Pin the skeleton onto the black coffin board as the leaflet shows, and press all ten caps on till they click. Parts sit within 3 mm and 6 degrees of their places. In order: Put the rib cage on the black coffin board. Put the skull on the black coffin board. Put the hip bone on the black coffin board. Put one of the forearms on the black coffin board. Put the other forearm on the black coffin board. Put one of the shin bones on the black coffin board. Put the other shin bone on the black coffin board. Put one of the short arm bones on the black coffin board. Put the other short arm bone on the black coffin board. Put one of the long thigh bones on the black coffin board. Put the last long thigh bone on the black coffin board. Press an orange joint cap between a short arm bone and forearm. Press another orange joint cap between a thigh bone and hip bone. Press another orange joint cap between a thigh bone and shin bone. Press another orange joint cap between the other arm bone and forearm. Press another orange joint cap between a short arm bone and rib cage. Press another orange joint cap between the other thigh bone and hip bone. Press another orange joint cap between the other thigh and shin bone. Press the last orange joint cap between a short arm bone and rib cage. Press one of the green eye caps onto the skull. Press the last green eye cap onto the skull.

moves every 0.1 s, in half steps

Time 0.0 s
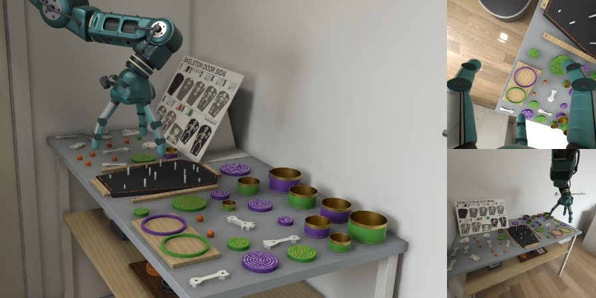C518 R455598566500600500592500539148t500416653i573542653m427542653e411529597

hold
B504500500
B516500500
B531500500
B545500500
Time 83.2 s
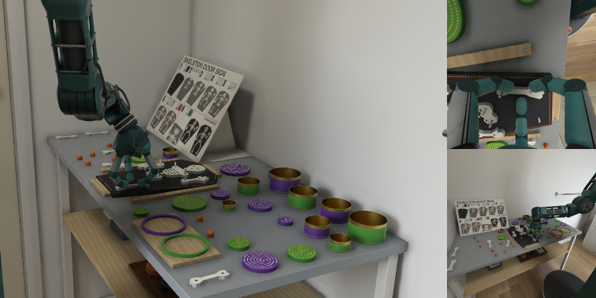C518 R446641613500600500402500517028t500478636i520512637m481511636e430569551

R500420502
R500422500
R500444498
R500470500
R502490500498500500500
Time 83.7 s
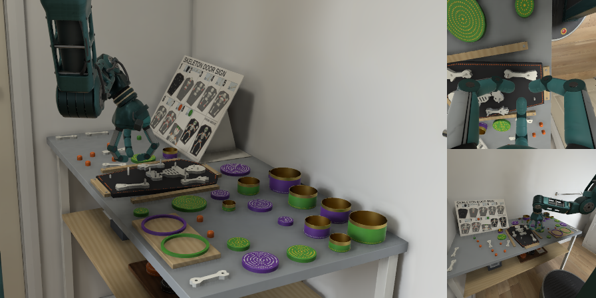C518 R446625613500600501401500517027t500478636i519511636m481511636e430569550

hold
hold
hold
R498500502 B500500499
B500500495
B500500488
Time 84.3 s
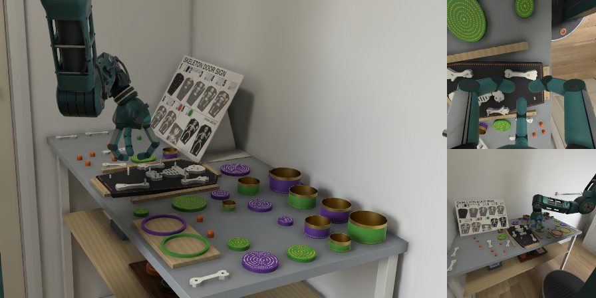C518 R446625613500600500402500518027t500478636i519511636m481511636e430569550

B500500480
B500500473
R502500498 B500500467
B500500460
B500500453
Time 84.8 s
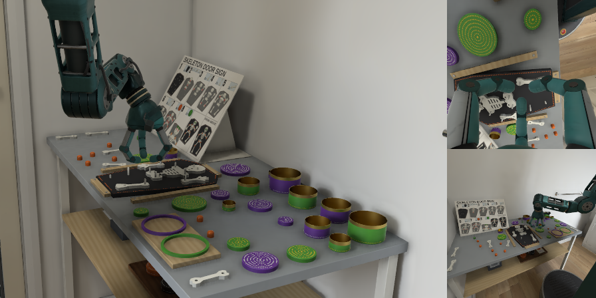C518 R456625609500600500404500528027t500478636i519511636m481511636e433569548

B500500447
B500500441
R502500500 B500500436
B500500431
B500500427
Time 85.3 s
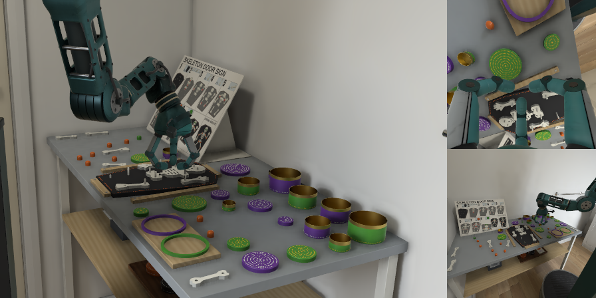C518 R476625597500600500412500548027t500478636i519511636m481511636e440569543

R500500498 B500500423
B500500420
R500500498500502500500 B500500417
B500500414
B500500413
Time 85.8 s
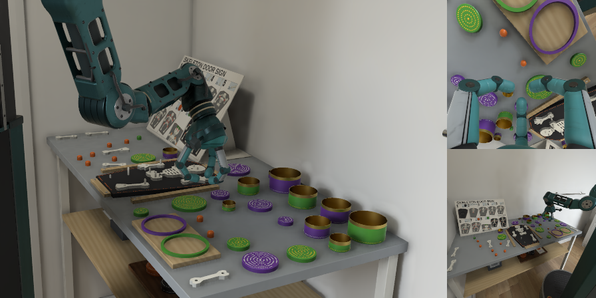C518 R497625575500600500430500572027t500478636i519511636m481511636e447569533

B500500412
B500500411
B500500412
B500500413
B500500415
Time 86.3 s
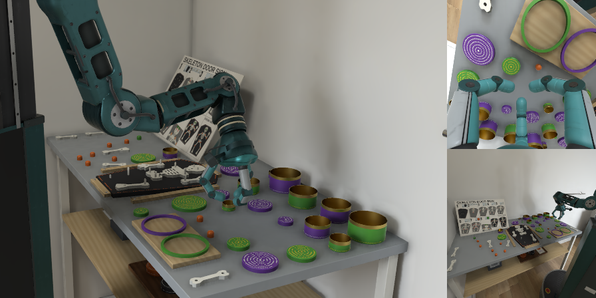C518 R511625545500600500457500590027t500478636i519511636m481511636e451569521

B500500417
B500500419
B500500423
B500500427
B500500431
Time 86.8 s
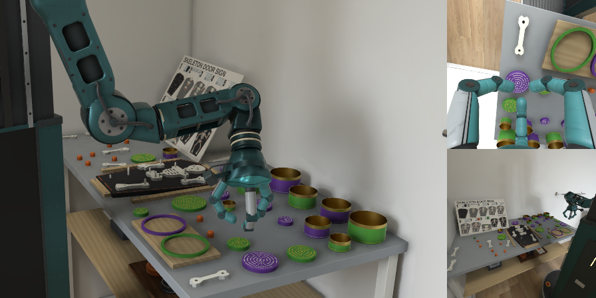C518 R516625515500600500484500599027t500478636i519511636m481511636e451569510

R500500502 B500500436
B500500442
B500500449
B500500454
B500500461
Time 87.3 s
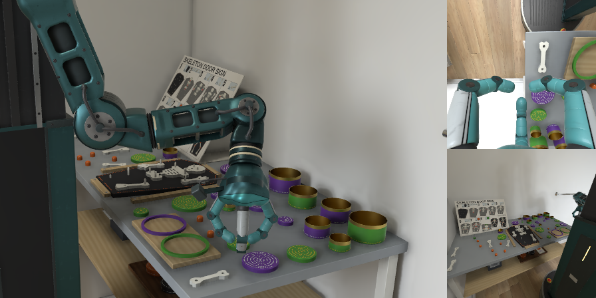C518 R514625494500600500504500600027t500478636i519511636m481511636e450569502

B500500467
R500500500500498500500 B500500475
R500500502 B500500482
B500500490
B499500496
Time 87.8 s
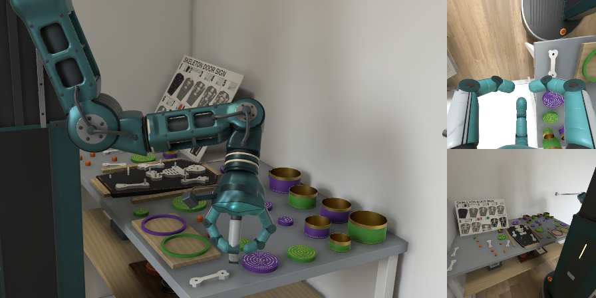C518 R512625486500600500512500599027t500478636i519511636m481511636e448569499

B493500499
B483500500
B471500501
B461500501
B452500500
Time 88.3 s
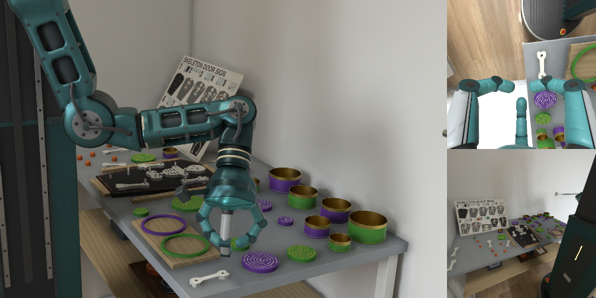C518 R509625493500600501512499599027t500478636i519511636m481511636e444569508

B444500500
B438500500
B434500500
B431500500
B429500500
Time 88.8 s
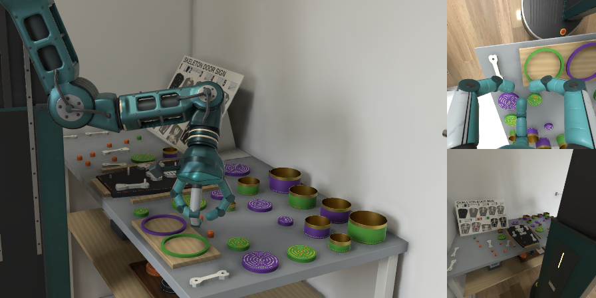C518 R492625524500600500512500599027t500478636i519511636m481511636e429569537

B430500500
B433500499
B438500499
B445500500
B452500500
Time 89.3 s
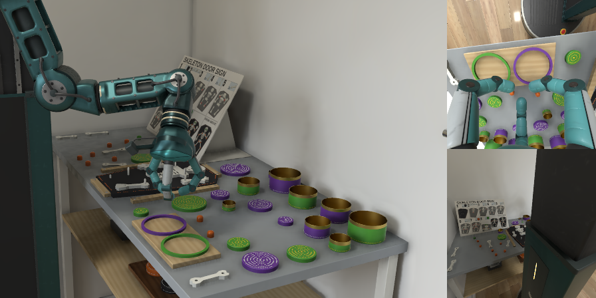C518 R476625554500600500512500599027t500478636i519511636m481511636e413569567

B461500500
B471500500
B483500500
B493500501
B499500506
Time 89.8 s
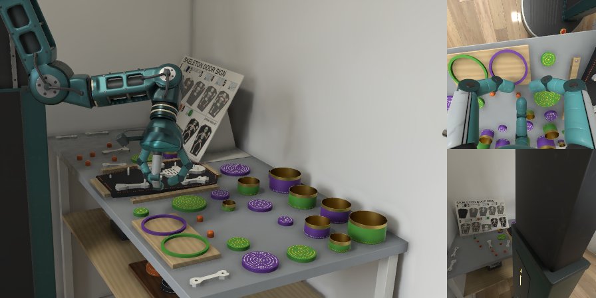C518 R470625566500600500512500599027t500478636i519511636m481511636e407569579

B501500514
B501500525
R500498504 B500500536
B500500545
B500500553
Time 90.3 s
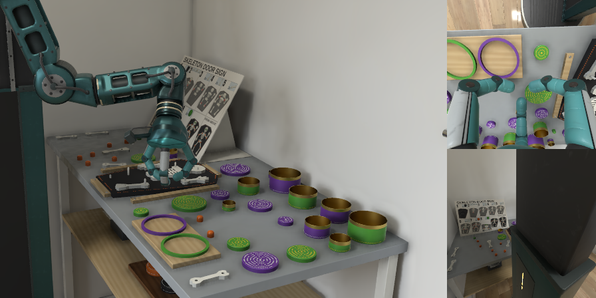C518 R473625576500600500502500600027t500478636i519511636m481511636e409569582

R500500500 B500500561
B500500568
B500500573
R500500502 B500500577
B500500581
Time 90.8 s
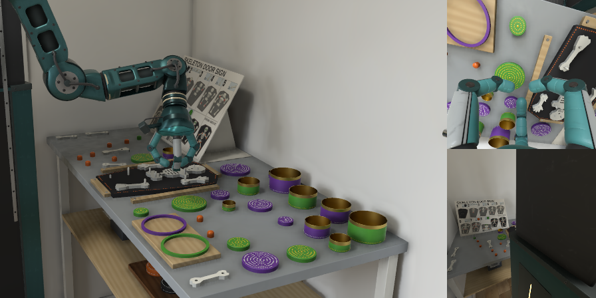C518 R475625599500600500481500598027t500478636i519511636m481511636e410569592

B500500584
B500500585
B500500585
B500500583
B500500580
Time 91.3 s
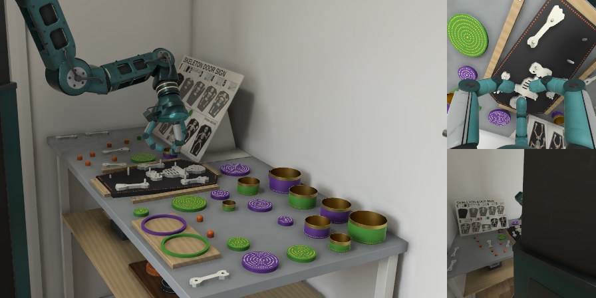C518 R468625633500600500449500586027t500478636i519511636m481511636e409569604

B500500576
B500500570
B500500564
B500500556
B500500549
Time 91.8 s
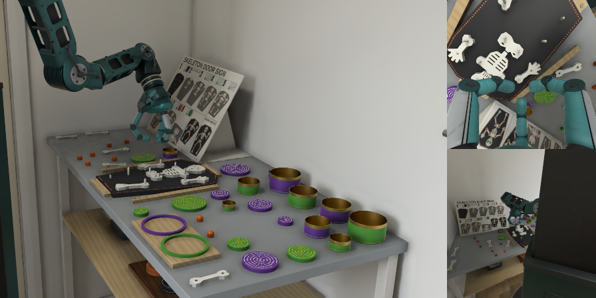C518 R455625655500600500430500571027t500478636i519511636m481511636e406569613

R500500498 B500500540
B500500530
B500500520
B500500510
R502500498
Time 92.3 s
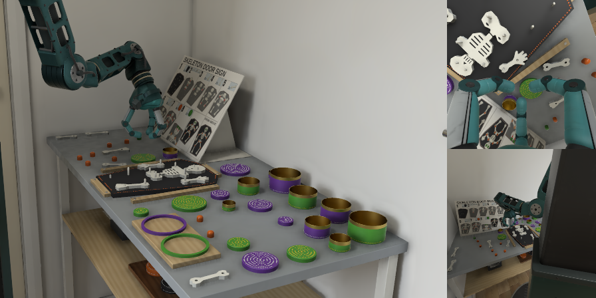C518 R449625663500600500423500564027t500478636i519511636m481511636e404569617

hold
hold
hold
R500512500t500498500i501501500m498501500
R498526500500504500500
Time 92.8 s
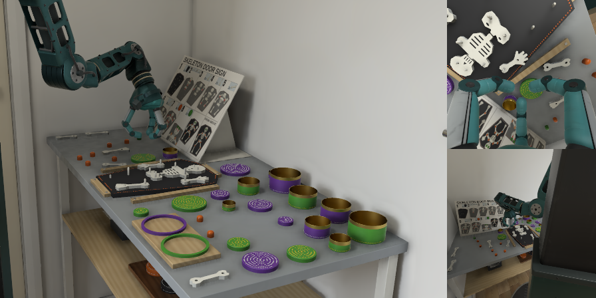C518 R449626663500600500423500564027t500478636i520511636m481511636e404569616

R496544504500514500500t500498500
R493552511500526500500
R487540517504548498500
R482520522510566495500
R476506524521578492500
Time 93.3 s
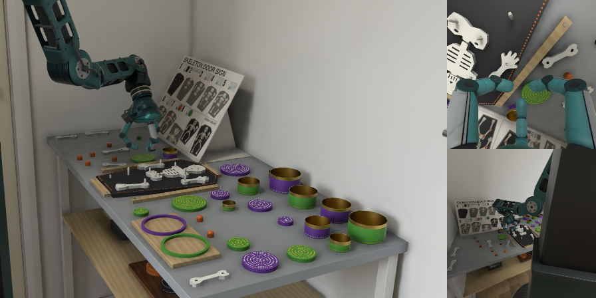C518 R446636666502600503448499585031t500476636i521512637m479512636e406567622

R474502524533582489500
R474500522541584492500
R474500522544584498500
R476500524539584509500
R478500528532582517500
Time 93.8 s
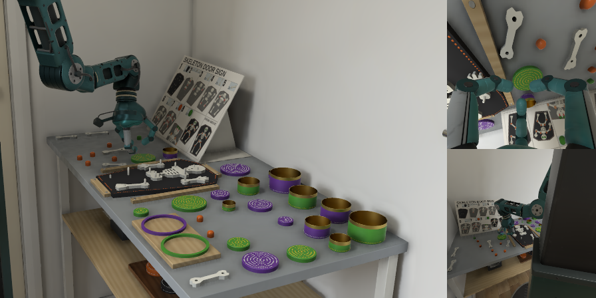C518 R440636673517594528519468593031t500476636i521512637m479512636e403570615

R481500530522580526500
R481500530511580531500
R479498530497582536500
R479498530485584539500
R481498532475584536500
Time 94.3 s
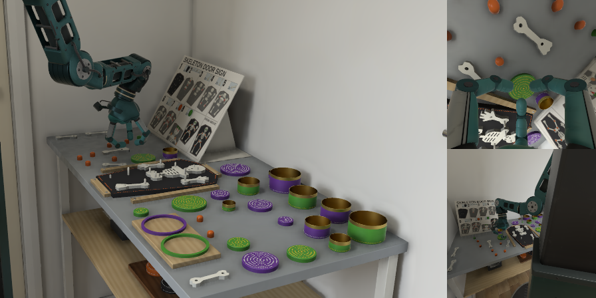C518 R434636681512597521583479551031t500476636i521512637m479512636e408567622

R481498534469584533500
R479498532476586524500
R476500528487586513500
R476500524494586505500
R476500524498586502500
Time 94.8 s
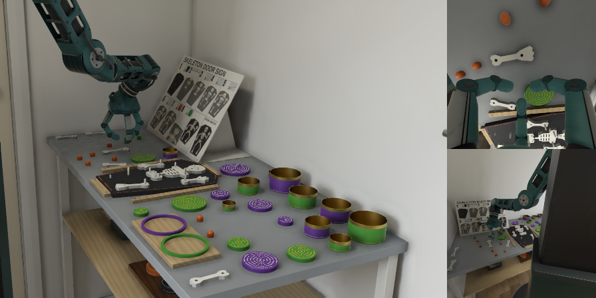C518 R428636689500600500598500479031t500476636i521512637m479512636e412562630

R476500526502586500500
R476504526502584500500
R480516524502574500500
R484528520502560500500
R489530511502538498500
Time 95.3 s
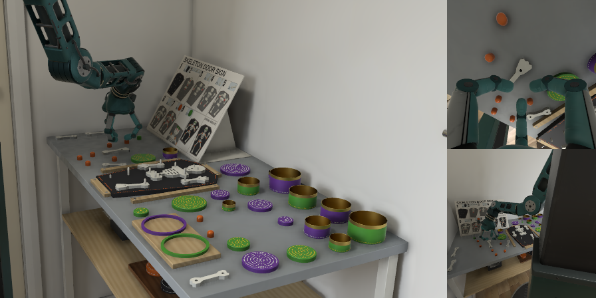C518 R422639695499600500562500421031t500476636i521512637m479512636e405567623

R496526502500518498500
R500516500500506500500
R500510502
hold
R500502500
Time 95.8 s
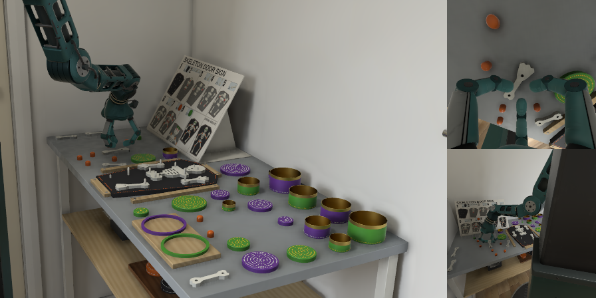C518 R421643696499600500555500416031t500476636i521512637m479512636e405567623

hold
hold
R500514498500502498500
R498526498
R498528498
R500522498
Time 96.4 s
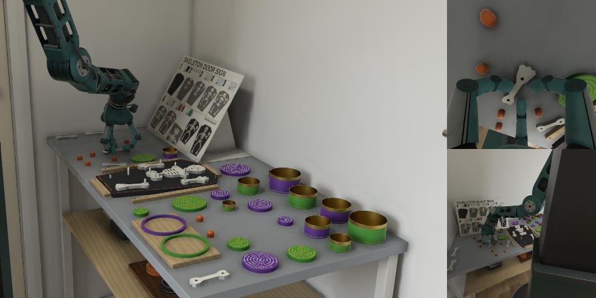C518 R421647695500600500554499416031t500476636i521512637m479512636e405566624

R500516500
R500510500
hold
hold
R500502500t500503500i498499500m502499500
Rt500505500i496498500m504498500
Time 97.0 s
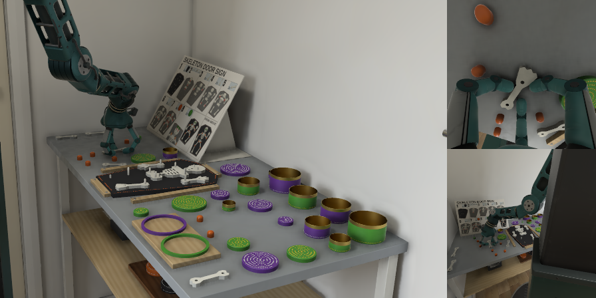C518 R421649695500600500554500416030t500477636i520512636m479512636e405566625

hold
Rt500504500i496498500m504498500
Rt500503500i496498500m504498500
Rt500498500i496498500m504498500
Ri496498500m504498500
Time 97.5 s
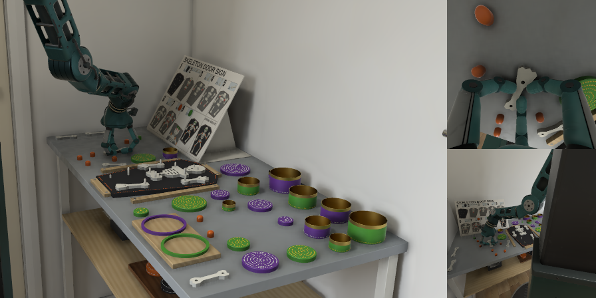C518 R421649695500600500554500416019t500482636i515509636m484509636e405566625

Ri496497500m504498500
Ri496498500m504498500
Ri496498500m504498500
Ri496498500m504498500
Ri496498500m504498500
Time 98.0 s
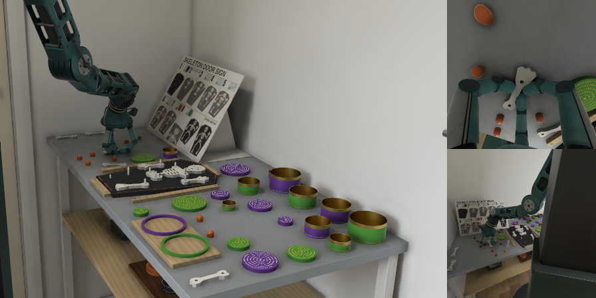C518 R421649695500600500554500416013t500479636i510506636m490506636e406566625

Ri496498500m504498500
Ri496498500m504498500
Ri496498500m504498500
Rt500502500i499499500m502499500
Rt500504499i497499498m503498498
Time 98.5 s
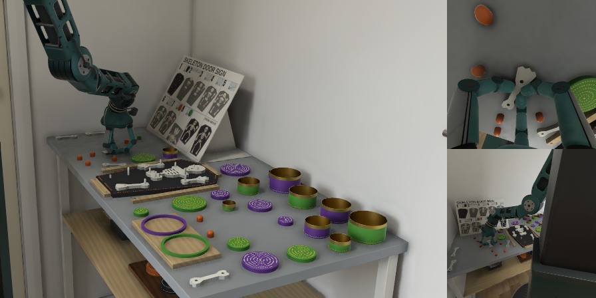C518 R421649695500600500554500416008t500479637i507504637m492505637e405566625

Ri497498497m504498497
Rt500505499i496498497
Rt500504498
hold
hold
R500492500
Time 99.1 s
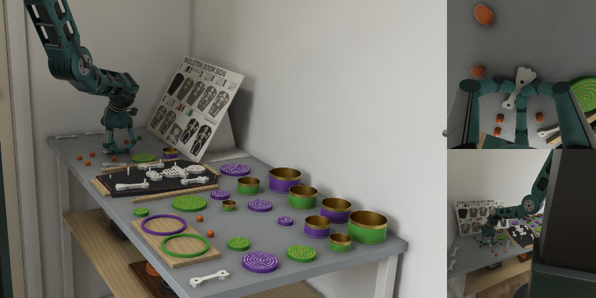C518 R421649695500600500554500416008t500480636i507504637m492504637e405566625

R500478498500498502500
R503454492500486500500
R504442480500472500500
R505454467500452500500
R506476455500434500500
